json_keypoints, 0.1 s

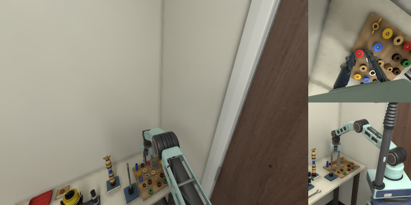R 585 338 26, 0 0 -100, -9 -100 0, 41. Base. Camera 10 156 800, 90 21 -38, 22 -97 0
{"arm": {"points": [585.1, 338.1, 145.5, 587.9, 368.1, 25.5, 582.3, 307.8, 25.5]}, "base": [0.0, 0.0, 0.000]}

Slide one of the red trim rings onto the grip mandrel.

{"arm": {"points": [585.0, 338.0, 145.8, 587.2, 359.7, 25.8, 583.1, 316.3, 25.8]}, "base": [-0.1, -0.1, 0.000]}
